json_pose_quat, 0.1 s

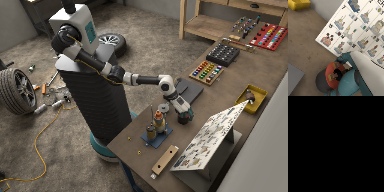R 662 -234 56, 5 -3 -100, 89 -46 5, 77, tips 15 0 125, 23 92 125, 6 93 125, -10 40 67, -22 39 60. Base. Camera 684 -927 970, -23 64 -73, 97 24 -10
{"arm": {"position": [0.662, -0.234, 0.056], "rotation": [0.023, 0.853, 0.520, 0.014], "gripper": 0.077, "thumb": [0.015, 0.000, 0.125], "index": [0.023, 0.092, 0.125], "middle": [0.006, 0.093, 0.125], "ring": [-0.010, 0.040, 0.067], "little": [-0.022, 0.039, 0.060]}, "base": [0.000, 0.000, 0.000]}

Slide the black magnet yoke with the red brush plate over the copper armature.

{"arm": {"position": [0.663, -0.235, 0.056], "gripper": 0.070, "thumb": [0.015, 0.004, 0.125], "index": [0.023, 0.088, 0.125], "middle": [0.006, 0.088, 0.125], "little": [-0.021, 0.039, 0.060]}}
